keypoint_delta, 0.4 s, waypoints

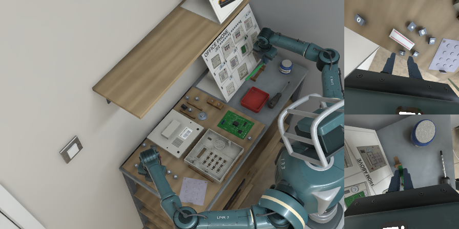R 355 1548 1372, 13 98 15, 74 1 -68, 10. L -192 1571 740, 1 100 0, 95 0 -30, 33. Base. Camera 1639, -6 82 57, 100 8 0

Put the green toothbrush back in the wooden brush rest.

R527534555505499498492499514 L500500500 B500500500
